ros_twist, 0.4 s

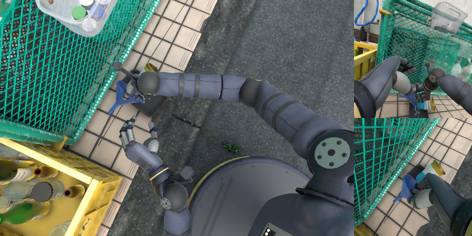R 640 -250 133, 36 58 -73, 21 -82 -54, 0, tips 16 33 125, 20 49 125, 5 47 124, -13 48 122, -28 49 109. L 500 -157 332, 42 -81 -41, -86 -21 -46, 37, tips 15 -21 124, 21 -73 125, 4 -73 125, -12 -73 122, -27 -75 109. Camera 359 -84 1058, 8 -17 -98, -91 -41 0

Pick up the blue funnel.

right_twist: {linear: {x: -0.040, y: 0.047, z: 0.106}, angular: {x: -0.25, y: -0.34, z: 0.45}}
right_gripper: {position: 0.000}
right_thumb: {thumb_x: 0.000, thumb_y: 0.000, thumb_z: 0.000}
right_index: {index_x: 0.000, index_y: 0.000, index_z: 0.000}
right_middle: {middle_x: 0.000, middle_y: 0.000, middle_z: 0.000}
right_ring: {ring_x: 0.000, ring_y: 0.000, ring_z: 0.000}
right_little: {little_x: 0.000, little_y: 0.000, little_z: 0.000}
left_twist: {linear: {x: -0.008, y: 0.022, z: -0.019}, angular: {x: 0.24, y: -0.10, z: -0.10}}
left_gripper: {position: 0.034}
left_thumb: {thumb_x: 0.000, thumb_y: 0.002, thumb_z: 0.000}
left_index: {index_x: 0.000, index_y: 0.002, index_z: 0.000}
left_middle: {middle_x: 0.000, middle_y: 0.004, middle_z: 0.000}
left_ring: {ring_x: 0.000, ring_y: 0.000, ring_z: 0.000}
left_little: {little_x: 0.000, little_y: 0.000, little_z: 0.000}
